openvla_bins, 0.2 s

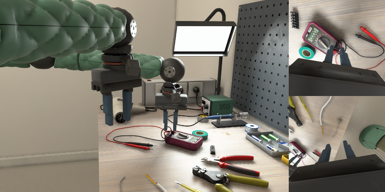R -63 52 591, -1 97 25, -75 16 -64, 41. L 94 114 893, 0 97 24, -99 -4 15, 21. Camera 391, 0 -97 -25

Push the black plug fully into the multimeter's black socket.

128 128 128 128 128 128 94 120 108 126 127 128 128 74
